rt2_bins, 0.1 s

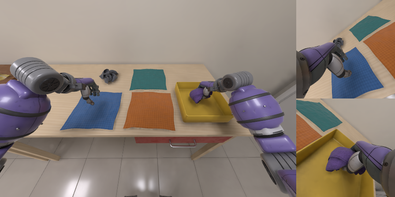R 576 -309 861, 0 0 -100, 100 10 0, 15, tips 15 34 123, 21 64 125, 4 64 124, -12 61 122. L 479 250 953, 1 -1 -100, -100 0 -1, 40, tips 15 -19 124, 21 -74 126, 4 -74 126, -13 -75 122. Base. Head 0 48. Camera 172 0 1290, 67 0 -74, 0 -100 0

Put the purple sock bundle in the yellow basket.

0 128 128 125 128 128 128 254 128 128 128 128 128 128 128 128 128 128 128 128 128 128 128 128 128 128 149 128 128 128 128 128 128 128 128 128 128 128 128 128 128 128 128 128
